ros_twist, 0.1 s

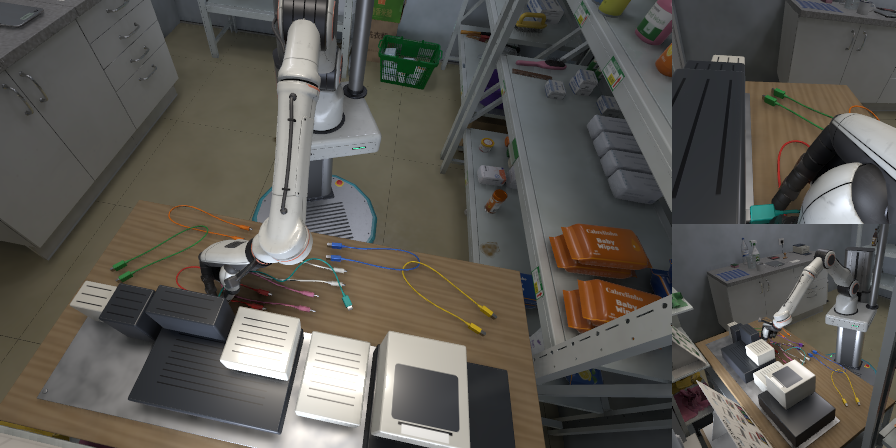R 612 -364 45, 30 -30 -90, -77 -64 -5, 0, tips 16 54 176, 23 80 179, 9 64 90, -14 60 80, -31 59 72. Base. Camera 963 -202 810, -54 18 -82, 23 97 5

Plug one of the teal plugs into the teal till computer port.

twist: {linear: {x: 0.006, y: -0.006, z: -0.001}, angular: {x: 0.06, y: 0.06, z: 0.00}}
gripper: {position: 0.000}
thumb: {thumb_x: 0.000, thumb_y: 0.000, thumb_z: 0.000}
index: {index_x: 0.000, index_y: 0.000, index_z: 0.000}
middle: {middle_x: 0.000, middle_y: 0.000, middle_z: 0.000}
ring: {ring_x: 0.000, ring_y: 0.000, ring_z: 0.000}
little: {little_x: 0.000, little_y: 0.000, little_z: 0.000}
cmd_vel: {linear: {x: 0.000, y: 0.000}, angular: {z: 0.00}}
